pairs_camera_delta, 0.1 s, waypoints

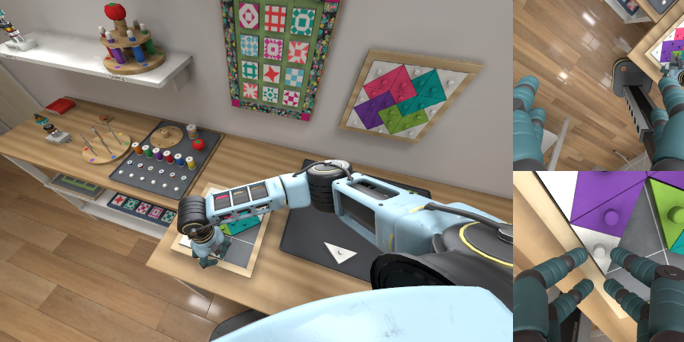R -125 247 617, 7 68 73, 72 -54 43, 21, tips 19 -18 131, 19 19 131, -19 13 131, -19 -13 131. L -515 -57 211, 0 62 79, 93 -28 22, 112, tips 19 66 131, 19 -66 131, -19 -66 131, -19 66 131. Base. Head -21 52. Camera 685, 0 -61 -79

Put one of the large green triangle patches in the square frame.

R: position x=+0 y=+0 z=+0 rotation rx=+0.5 ry=+0.4 rz=+0.5 grip=+1 thumb thumb_x=+0 thumb_y=-2 thumb_z=+0 index index_x=+0 index_y=+1 index_z=+0 middle middle_x=+0 middle_y=+5 middle_z=+1 ring ring_x=+0 ring_y=-5 ring_z=+1 | L: position x=+0 y=+0 z=+0 rotation rx=+0.0 ry=-0.1 rz=+0.0 | base forward=+0 left=+0 turn_left=+0.0 | head pan=+0.5 tilt=-0.3
